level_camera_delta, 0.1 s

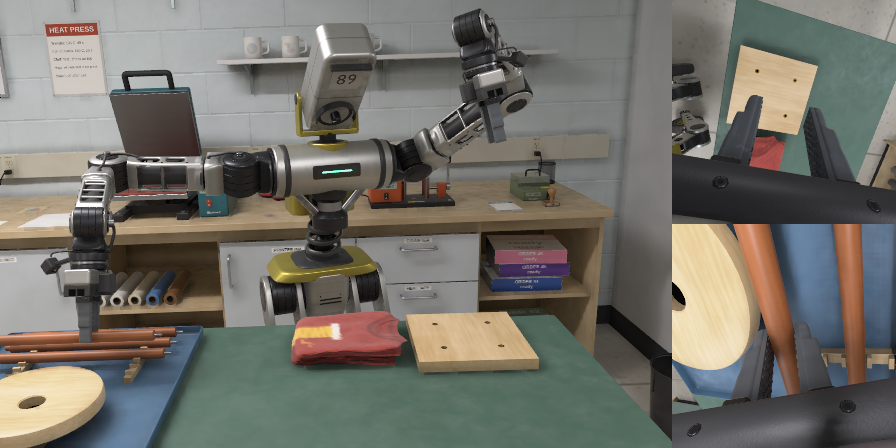R -471 464 1027, 0 94 -34, -1 34 94, 19. L 306 139 1176, 23 97 -12, 3 -13 -99, 36. Base. Camera 553, -1 25 97, 100 3 0

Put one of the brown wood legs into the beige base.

R503499498500496501481 L500500500
